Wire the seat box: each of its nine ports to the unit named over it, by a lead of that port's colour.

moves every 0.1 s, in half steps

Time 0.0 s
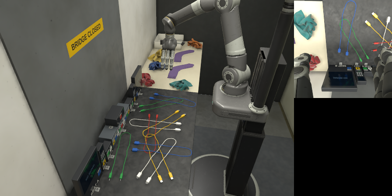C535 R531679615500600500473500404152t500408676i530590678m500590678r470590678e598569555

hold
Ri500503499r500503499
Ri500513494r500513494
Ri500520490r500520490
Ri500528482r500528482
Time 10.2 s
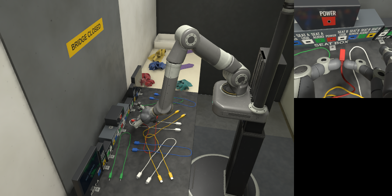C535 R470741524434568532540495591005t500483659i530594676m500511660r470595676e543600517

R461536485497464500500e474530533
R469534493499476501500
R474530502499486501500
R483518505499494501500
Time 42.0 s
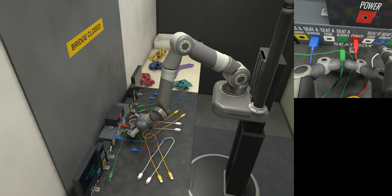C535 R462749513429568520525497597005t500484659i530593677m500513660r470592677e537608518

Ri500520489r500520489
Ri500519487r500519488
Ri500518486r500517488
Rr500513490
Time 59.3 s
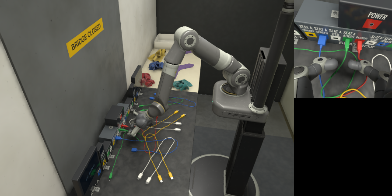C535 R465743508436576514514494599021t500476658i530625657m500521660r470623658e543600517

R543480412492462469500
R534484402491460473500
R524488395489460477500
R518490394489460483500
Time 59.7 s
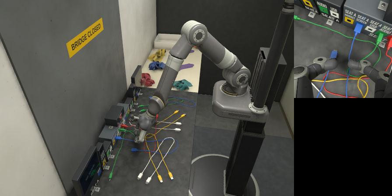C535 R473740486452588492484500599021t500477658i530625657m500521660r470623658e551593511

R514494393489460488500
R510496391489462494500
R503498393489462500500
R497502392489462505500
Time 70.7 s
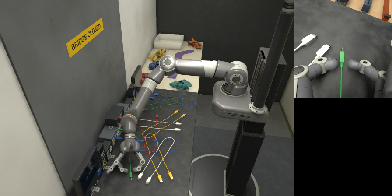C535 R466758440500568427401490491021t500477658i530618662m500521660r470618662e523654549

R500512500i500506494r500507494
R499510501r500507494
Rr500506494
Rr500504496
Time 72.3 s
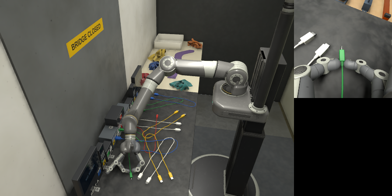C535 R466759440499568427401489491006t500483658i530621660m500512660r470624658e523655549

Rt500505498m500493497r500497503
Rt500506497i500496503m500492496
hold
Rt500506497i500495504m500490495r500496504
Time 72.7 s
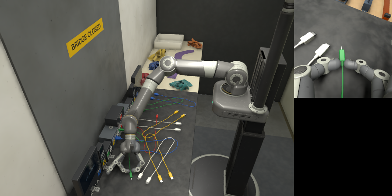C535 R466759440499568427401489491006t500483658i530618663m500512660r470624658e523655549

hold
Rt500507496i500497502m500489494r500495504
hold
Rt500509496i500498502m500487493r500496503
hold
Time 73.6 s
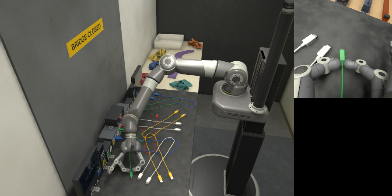C535 R467756440499568427401490492005t500484659i530613666m500512661r470617663e524652549

R517438500507526496500t500511493i500497502m500483489r500499501
R520436503510534496500i500495503m500482489r500499501
R518442508514542495500t500512492m500481488
R517452509516548493500
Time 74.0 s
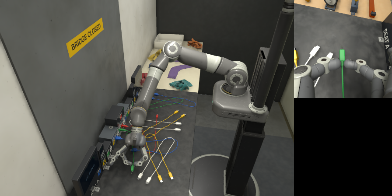C535 R470743441483574435402492517005t500484659i530609669m500512661r470615665e528628546

R514464512514554492500t500513492m500480487
R508474517512558492500m500479487
R504482521510558493500t500514491m500479486
R499490523507560496500
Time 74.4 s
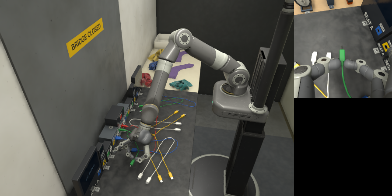C535 R472737446463580453417495556005t500484659i530608669m500512661r470615665e538605526

R494494522503562497500t500515490i500499501m500477485
R488500525500562500500
R482504528500562503500i500498501m500476484r500499501
R477510528498562507500
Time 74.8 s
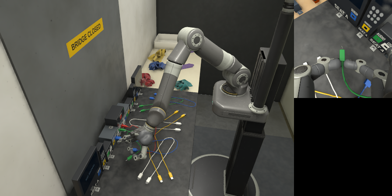C535 R469737452447581474452496588005t500484659i530607670m500512661r470615665e547598506

R471516525497562511500t500516489i500498501m500475483
R464524526500562514500e515536400
R455530526501560516500t500517488i500498501m500474481
R454534519501556518500
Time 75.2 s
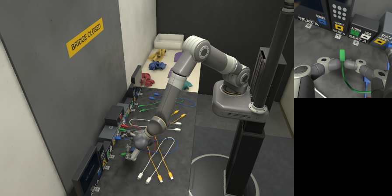C535 R460741459433574501498497600005t500484659i530605671m500512661r470613667e550605487

R454538516502546517500t500518487i500498501m500473480r500499500
R460534513503532511500
R469528508503518506500t500519487i500498501m500472479
R477520505503508503500
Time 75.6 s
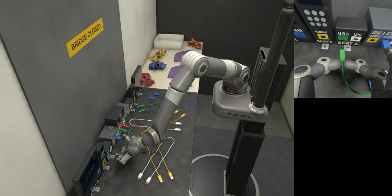C535 R451747463430568520524497597005t500484659i530604671m500512661r470607671e547618478

R489510503i500496502m500472480r500503498
Rt500516489i500494503m500476484r500502499
Rt500513492i500494503m500481488r500501499
Ri500495503
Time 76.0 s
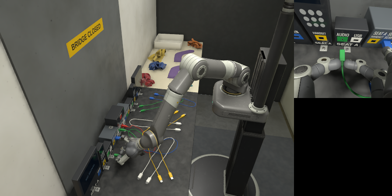C535 R450749463430568521525496597005t500484659i530598674m500512661r470607671e546620478

Ri500513493r500510492
Ri500522486r500516488
Ri500522486r500517486
Ri500517488r500511490
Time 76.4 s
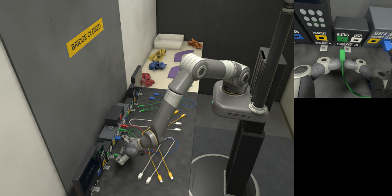C535 R450749463430568521525496597005t500484659i530612666m500512661r470618662e546620477

Ri500510492
Ri500506495r500505495
hold
hold
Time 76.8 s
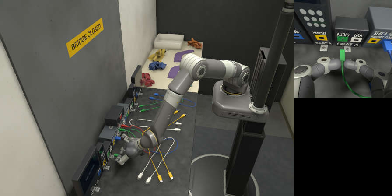C535 R450749463430568521525496597005t500484659i530625657m500512661r470622659e546620477

hold
hold
R489500503497504503500
R479500504496506501500
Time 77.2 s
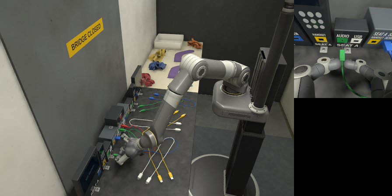C535 R448749463429568521527498596005t500484659i530626656m500512661r470622659e546621477

R477502505497504500500
R483500505
R487498504
R490498501
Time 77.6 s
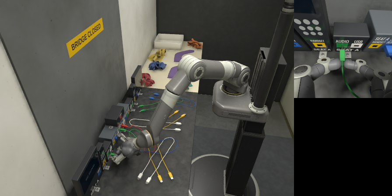C535 R445749464430568522528498596005t500484659i530626656m500512661r470622659e544622479

R493500501
R494500503
hold
hold
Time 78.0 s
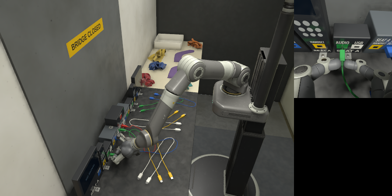C535 R444749464430568522528498596005t500484659i530626656m500512661r470622659e544623479

R493498501
R487498504
R481500507
R476500509
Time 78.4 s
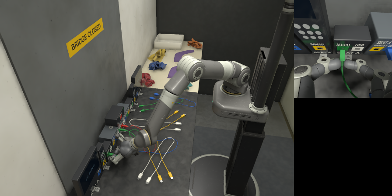C535 R442749464430568521528498596005t500484659i530626656m500512660r470622659e543623480

R476500509
R474500511
R473500512
R474500511
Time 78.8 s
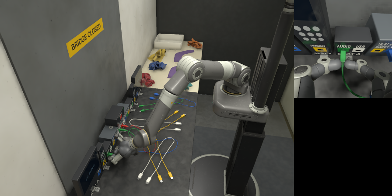C535 R441749464430568521527498596006t500484658i530626656m500513660r470622659e542624480

R474500513
hold
R481500509
hold
hold
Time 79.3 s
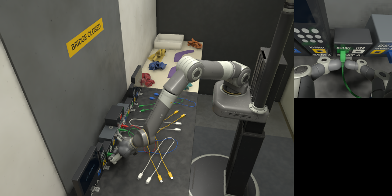C535 R440749464430568521527498596006t500484658i530626656m500513660r470622659e542624481

R493500507t500506497m500489495r500502498
R501500504t500500501m500499500r500501500
R507502502t500498500m500501500
R511500500t500497500m500503500r500501499
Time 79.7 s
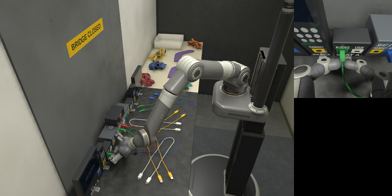C535 R441749465430568522528498596007t500483658i530626656m500513660r470622659e542624480

R511498500t500496499m500505500r500500501
R510494496t500492499m500509500r500501500
R510486496t500491500i500499501m500510500r500502498
R511474497t500492500r500503497
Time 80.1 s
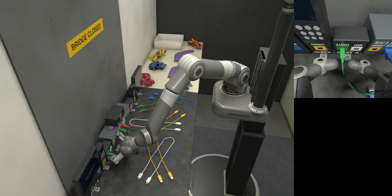C535 R444746464430568521528498596024t500476657i530626656m500522660r470622659e544622480

R510458499r500504497
R511448500
R514446498
R521448496
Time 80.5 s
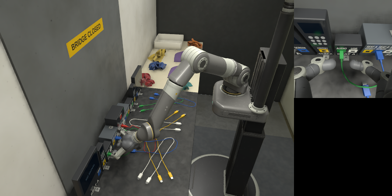C535 R447735464430568521528499596030t500472657i530625656m500525660r470624658e548613482

R529448492
R536450491
R546454490
R554456487
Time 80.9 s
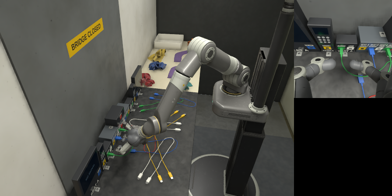C535 R456724461430568521527499596030t500472657i530625656m500525660r470623658e555603483

R561456486
R561462486
R538478491
hold
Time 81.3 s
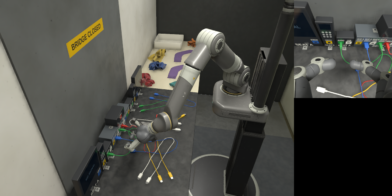C535 R466718459430568521528499596030t500472657i530625656m500525660r470623658e563594484

R499502499
hold
hold
R500500506
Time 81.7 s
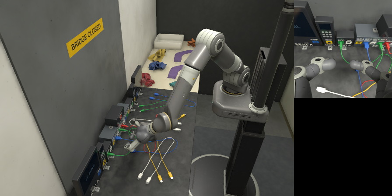C535 R466718459430568521528498596030t500472657i530625656m500525660r470623658e563594484

R500506517503498500500
R502510531504496502500e493498513
R505514543504494502500e488498522
R507520551506490500500e487496527
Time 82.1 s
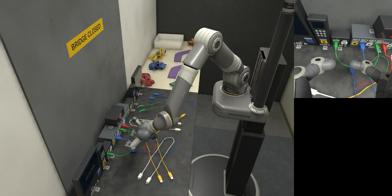C535 R466721467428567521524495597030t500472657i530625656m500525660r470623658e561594487

R510524554507490499500e487496527
R514526553504490499500e485496528
R520526547503488497500e488496528
R522524540503490497500e491496525
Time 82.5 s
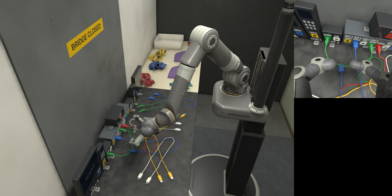C535 R470726478428567517515491598030t500472657i530625656m500525660r470623658e558593493

R520518530503492497500e491498520
R514514520500494497500
R508508512
hold
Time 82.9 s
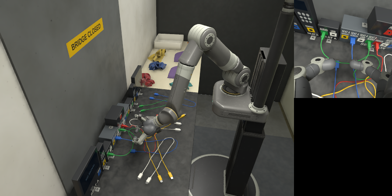C535 R472729482428568515512491599030t500472657i530625656m500525660r470623658e556593496

hold
R499502496501500499500
R496510493
R495542491
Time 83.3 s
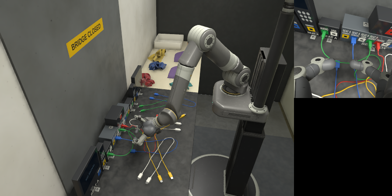C535 R472731480428568515512490599030t500472657i530625656m500525660r470623658e556593495

R495574491
R496586493
R497578494501500501500
R500560497
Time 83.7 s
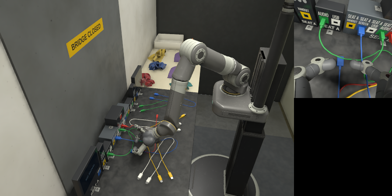C535 R471749479428568516512489599030t500472657i530625656m500525660r470623658e547607490

R500542500
R500520500
R501506501
hold
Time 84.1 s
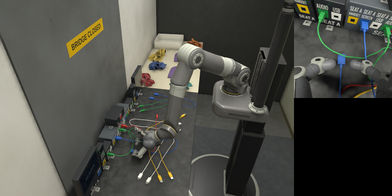C535 R471753479428568516512490599030t500472657i530625656m500525660r470623658e544612488

hold
R500510500497502494500
R500522500495504491500
R499524501
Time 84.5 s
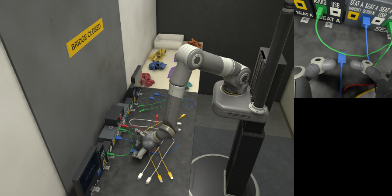C535 R471756479431571516514491599030t500472657i530625656m500525660r470623658e543613489

R499522501499502499500
R501516501r500502498
R501512501
R501510501r500501498
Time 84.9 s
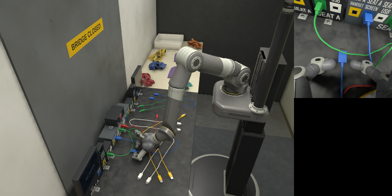C535 R471758479432571517514489599030t500472657i530625656m500525660r470625657e542615488

hold
Rr500502498
Rr500503497
Rt500504500m500496500r500501499
Rt500505500m500495500r500499500
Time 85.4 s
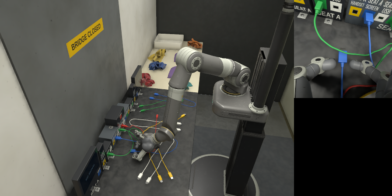C535 R471758479432571517514489598027t500473657i530625656m500524660r470625656e542616488

R503502503m500495500
Rt500504500m500495500
Rm500495500
Rt500503500m500495500r500501499
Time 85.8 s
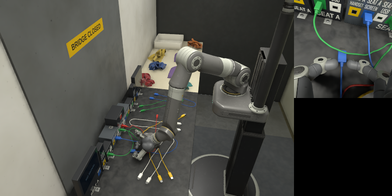C535 R471758479432571517514489598017t500477658i530625656m500518660r470623658e542615488

Rt500503500m500495500
Rt500504500m500495500
Rt500499500m500499500
Rt500509495i500497502m500485491r500499501
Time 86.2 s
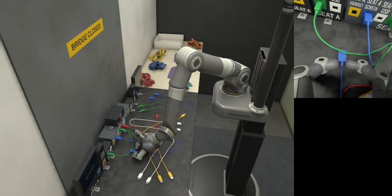C535 R471758479432571517514489598014t500479658i530625656m500516661r470624658e542615488

Rt500518489i500494505m500471480r500496504
Rt500525483i500492506m500463470r500492507
Ri500492506r500490508
Rt500526483i500492506m500462470
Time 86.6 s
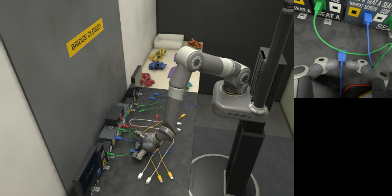C535 R471758479432571517514489598013t500479659i530616664m500515660r470623659e542615488

Rt500526482i500492505
Rt500527482i500492505r500492506
Ri500492505m500462469
Ri500492505
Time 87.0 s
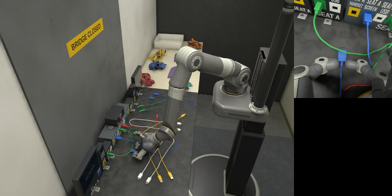C535 R471758479432571517513489599013t500479659i530608669m500515661r470622659e542615488

R504500499t500527481i500492505
R511492497i500492504
R520490495i500492504m500461468r500492506
R528492495t500527481i500493503r500492506
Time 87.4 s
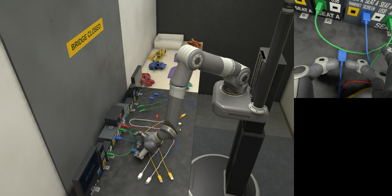C535 R474756479432571516513490599013t500479660i530598675m500515661r470617663e543613488

R527488496r500492506
R520484498r500492505
R510476499t500528480r500492505
R504468499m500461468r500492505
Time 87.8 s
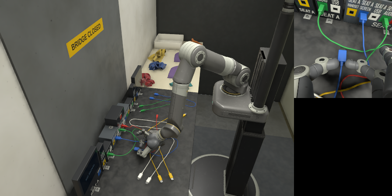C535 R478752478431571516514491599012t500479660i530595676m500515661r470607670e546609488

R500466497r500492505
R497466494r500492505
R491458479500502500500r500492504
R481450460499504501500
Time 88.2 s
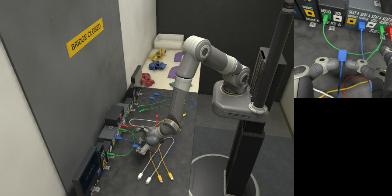C535 R476743475431571516515492599012t500479660i530595676m500515661r470598675e550603489

R468454437499506501500
R457464420499506501500r500497501
R449478408499504501500e496526473
R446490408498504504500e484542471
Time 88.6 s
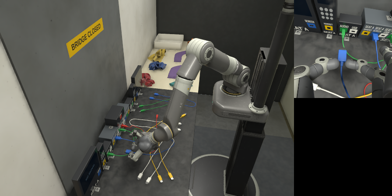C535 R467736457431570518519493598012t500479660i530595676m500515661r470594676e553604484

R442500412498506504500
R439508415497504503500
R434520419497504503500
R433530429498504504500
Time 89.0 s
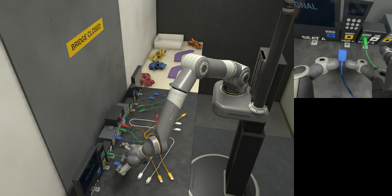C535 R455738440431569520523495597012t500479660i530595676m500515661r470594676e547619477

R439538450498502504500
R448542472497502503500
R461534490
R472526499
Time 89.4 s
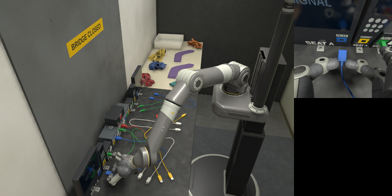C535 R442747432431569522526495597012t500479660i530595676m500515661r470594676e542636473

R486514502
hold
R501498501500500503500
hold
